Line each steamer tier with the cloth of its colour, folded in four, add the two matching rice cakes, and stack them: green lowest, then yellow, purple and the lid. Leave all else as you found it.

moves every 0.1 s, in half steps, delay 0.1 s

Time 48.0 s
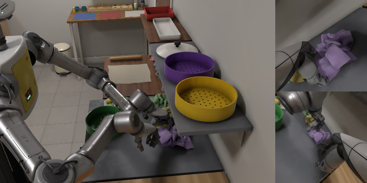C532 R507705463500600500570500572030t515528634i525574635m506574635r489574631e442650370 L528727514500600500404500473043t512490634i516408635m507453580r489456571e440681571

Li500502500
Lt500501500
Lt500496500i501506500m500500499r500500499
Lt500491500i501511500m500500496r500500497
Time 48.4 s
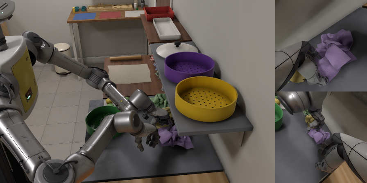C532 R507705463500600500570500572030t515528634i525574635m506574635r489574631e442650370 L528727514500600500404500473043t512490634i516409635m507453580r489456571e440681571

Lt500490500i501511500
Lt500490499i500510499m500500497r500500497
Lt500491499i500508499m500500497r500500497
Lt500493499i500506499m500500497r500500497
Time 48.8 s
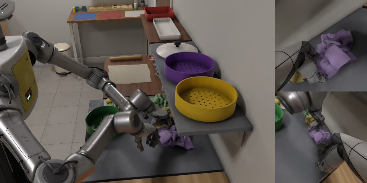C532 R507705463500600500570500572030t515528634i525574635m506574635r489574631e442650370 L528727514500600500404500473028t513481634i517420635m507453576r489456568e440681571

Lt500495500m500500497r500500497
Lt500498500i500502500m500500497r500499497
Lt500499500m500500497
Lt499500500i500499501m501500500r500500501
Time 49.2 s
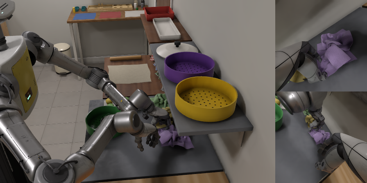C532 R507705463500600500570500572030t515528634i525574635m506574635r489574631e442650370 L528727514500600500404500473021t514476633i517425634m507453572r489456564e440681571

Lt500501501i500497501m500500505r500501505
Lt500502501i500496501m500501508r500501506
Li500495501m499500507r500500506
Lm500500502
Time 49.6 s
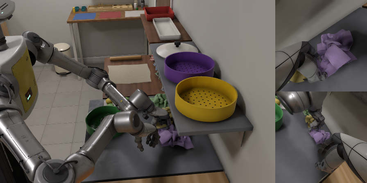C532 R507705463500600500570500572030t515528634i525574635m506574635r489574631e442650370 L528727514500600500404500473022t514477634i517423635m507454578r489457569e440681571

Li499496500m500499502
Lt500502500
hold
Lt500502500i500498501
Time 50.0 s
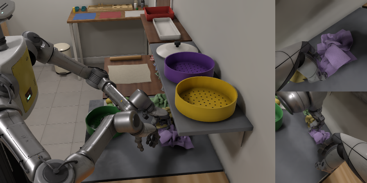C532 R507705463500600500570500572030t515528634i525574635m506574635r489574631e442650370 L528727514500600500404500473024t514477634i516420635m507453580r489456571e440681571

Lt500500501i500499501
Lt500499500
Lt501494499i501505499m500500499r500500499
Lt501489498i501510498m500500496r500500497
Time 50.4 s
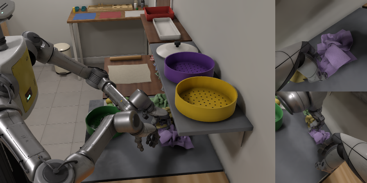C532 R506705463500600500570500572030t515528634i525574635m506574635r489574631e442650370 L528727514500600500404501473025t514477634i516420636m507453580r489456571e440681571

Lt501489498i501511498
Lt500493499m500500496r500500497
Lt500495499i500505499m500500497r500500497
Lt499496500i500504500m500500497r500500497
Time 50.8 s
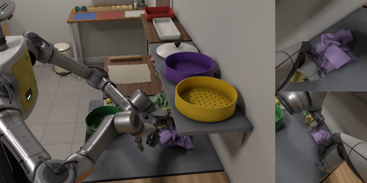C532 R507705463500600500570500572030t515528634i525574635m506574635r489574631e442650370 L528727514500600500404500473009t516467632i517430634m507453576r489456568e440681571

Lt499496500m500500497r500500497
Lt499497500i500503500m500500497r500500497
Lt499496499i500504499m500500497r500499497
Lt499496499i500504499m500500497r500499497
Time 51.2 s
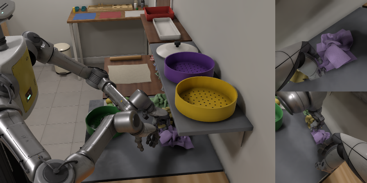C532 R507705463500600500570500572030t515528634i525574635m506574635r489574631e442650370 L528727514500600500404500473003t516463632i517433634m507453572r489456564e440681571

Lt499496500m500499497
Lt499498500i500502500r500499498
Lt499498500i500502500
Lt499498500m500499499r500499499
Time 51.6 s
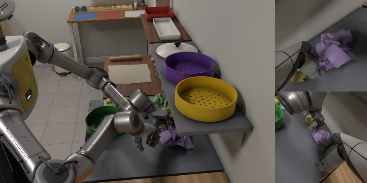C532 R507705463500600500570500572030t515528634i525574635m506574635r489574631e442650370 L527727514500600500404500473000t517460632i517437633m507452568r489455561e440681571

Lt499500501i500500501
Lt499502501i500499501m500500501r500500501
Lt499503501i500498501m500501503r500500502
Lt499503501m500500502r500501503
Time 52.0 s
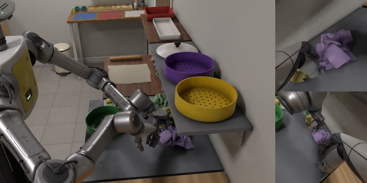C532 R507705463500600500570500572030t515528634i525574635m506574635r489574631e442650370 L528727514500600500404500473000t517459633i518437634m507452568r489454561e440681571

Lt499504501i499497501m500499504r500501504
Lt499505502i499496502m500501511r500502509
Lt499503501i499496501
Lt500497500i500501500m499501505r500501504
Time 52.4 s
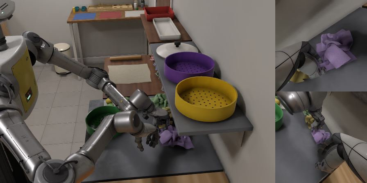C532 R507705463500600500570500572030t515528634i525574635m506574635r489574631e442650370 L528727514500600500404500473001t517462634i517435635m507453576r489456568e440681571

Lt501491498i501507498m500500497r500500497
Lt501491498r500500497
Lt500493498m500500497r500500497
Lt500496499i501504499m500500497r500500497
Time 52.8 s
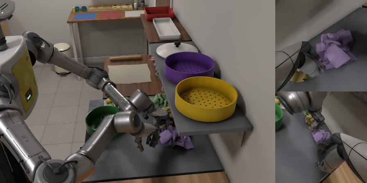C532 R507705463500600500570500572030t515528634i525574635m506574635r489574631e442650370 L528727514500600500404500473000t518456633i518439634m507453576r489456568e440681571

Lt500496499m500500497
Lt500495499m500500497r500500497
Lt500495499i500505499m500500497r500499497
Lt500495499m500500497
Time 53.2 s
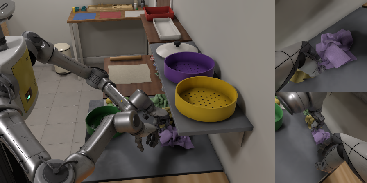C532 R507705463500600500570500572030t515528634i525574635m506574635r489574631e442650370 L528727514500600500404500473000t518456633i518439634m507453573r489456565e440681571

Lt500495498m500500497r500499497
Lt500494498i501506498m500499497
Lt500493498r500499498
Rt499496501i499505502m500496498r500499500 Lt500493498m500499498
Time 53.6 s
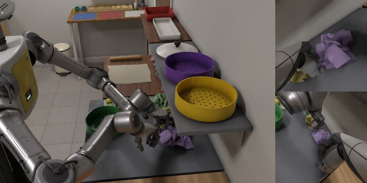C532 R507705463500600500570500572030t515528634i525574635m506574635r489574631e442650370 L528727514500600500404500473000t518456633i518439634m507452569r489455561e440681571

Rt497485502i497518503m499482485r499487492 Lt500493498r499498499
Rt495472501i496529501m499474467r499472474 Lt500494498
Rt495468498i495531497m501478456r500470451 Lt500494498
Rt497476497i494521496m501492465r500483454 Lt500494498
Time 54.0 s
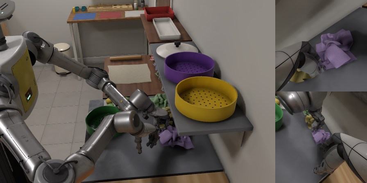C532 R507705463500600500570500572050t511508636i522597638m505551611r488552614e442650370 L528727514500600500404500473000t518456633i517439634m507452568r489453560e440681571

Rm501498482r500497469 Lt500494498
Rm500499493r501502487 Lt500494498
Rm500500495 Lt500494498
Rt500503501i499498501r501500497 Lt500492497i501508497
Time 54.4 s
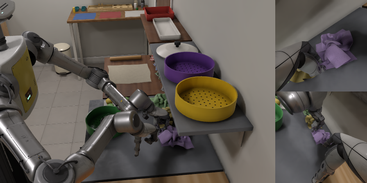C532 R507705463500600500570500572073t509490633i517612634m506546584r489543573e442650370 L528727514500600500404500473000t518456633i517439634m507452568r488453560e440681571

R501502507 L497496503t501487495i502512495e506492503
R506504513t500507502i500496502m500500498 L497492503t501487495i502513495
R508506515t500501500i500497501m500500499 L497488503t501487495
R508506515t500503500i500493501 L496486501t501487495
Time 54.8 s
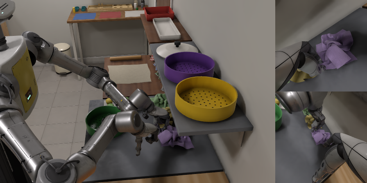C532 R508706465500600500570500572067t509495634i516609635m506547580r489543571e443650371 L527726514500600500404500473000t518456633i518440634m507452568r488453560e441680572

R506506513t501505499i500492500 L494486503t501487495
R506504513t501508499i500491499 L494488503t501487495
R509506513t502509499i500493499 L494492503500504500500t501487495
R509506513500502500500t500503500i500497500 L494494503500508500500t501487495
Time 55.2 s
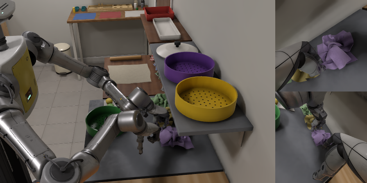C532 R510707467500600500570500572055t511501634i516598635m506547580r489543571e445652374 L527724514500600500404500473000t518456633i518440634m507452568r488453560e441680573

R509506513t500511501i500489501m500500498r500501498 L493494504500510500500t501487495
R509504513499504499500t501503500i500497500m500500501r500501500 L490494504499510501500t501487495
R509504513t501504500i500496500m500500501r500500501 L489494502499510501500t501487495
R508504515501502499500t500502500i500498500 L490494504500508500500t501487495
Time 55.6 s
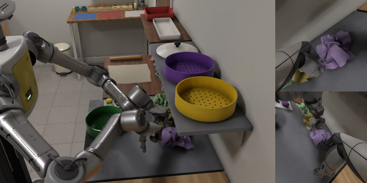C532 R512709470500600499571501570043t512509634i516591636m506547579r489544570e447654377 L525723514500600500402500480000t518456633i518440634m507452568r488453560e441680576

R509506513501502499500t501504500i500496500 L488494505500510500500t501487495
R509506513t501505500i500496500 L486496505499510499500t501487495
R509504513500502500500t501507500i500496500 L484496503499510499500t501487495
R509504513500504500500t501508500i500495500 L483496505500510500500t501487495
